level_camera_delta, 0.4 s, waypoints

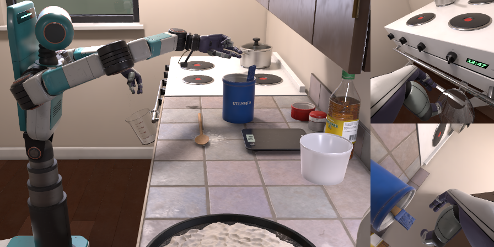R 174 369 1606, 75 16 -64, 65 5 76, 53, tips 15 14 122, 23 82 123, 7 81 123, -9 31 78, -18 32 70. L -246 652 2078, 16 90 -40, -51 -27 -82, 34, tips 15 -23 122, 23 -72 123, 6 -72 123, -9 -32 78, -18 -32 70. Camera 1519, 0 37 93, 100 1 0

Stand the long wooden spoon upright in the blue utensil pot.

R500502501500500500501t500500500i500501500m500499500r500500500l501500500 L498496501500500501501t500500500i500500500m500500500r500500500l500500501
